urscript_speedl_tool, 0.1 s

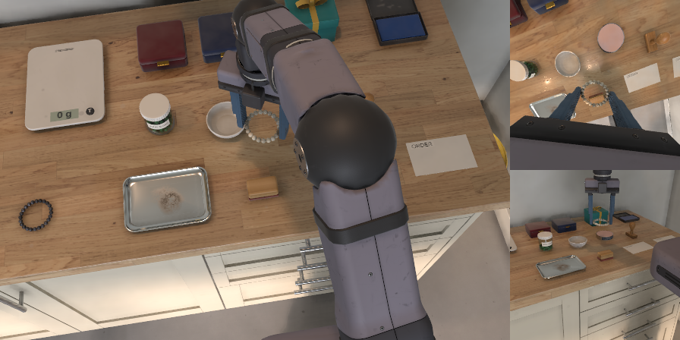R -16 842 497, 0 100 -1, 95 0 -33, 69. Camera 981, -3 90 43, 100 4 0

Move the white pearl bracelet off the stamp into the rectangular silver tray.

speedl(in_tool([-0.147, -0.179, 0.002, -0.02, 0.01, -0.55]), a=5)
rq_move(126)
